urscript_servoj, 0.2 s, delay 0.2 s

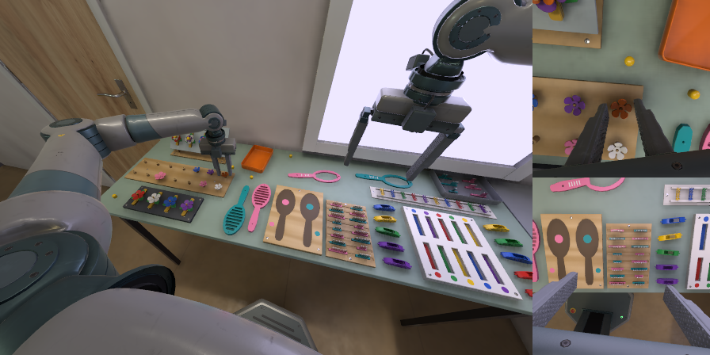R joints 116 31 -96 112 -66 89 -101, 511 -108 296, 0 0 -100, 0 -100 0, 128. L joints 75 61 -83 104 81 -85 64, 569 399 31, 0 0 -100, 37 -93 0, 38. Torso joints 675. Base. Camera 130 30 591, 63 25 -74, 36 -93 0
servoj([2.0318, 0.5465, -1.6781, 1.9565, -1.1587, 1.5523, -1.7560]) # right
rq_move(0) # right
servoj([1.3024, 1.0710, -1.4502, 1.8146, 1.4159, -1.4907, 1.1166]) # left
rq_move(179) # left
set_torso([0.675])
set_base([0.000, 0.000, 0.0000])

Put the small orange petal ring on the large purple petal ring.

servoj([1.2966, 1.0694, -1.4512, 1.8114, 1.4121, -1.4849, 1.1155]) # left
set_base([0.000, 0.000, -0.0001])
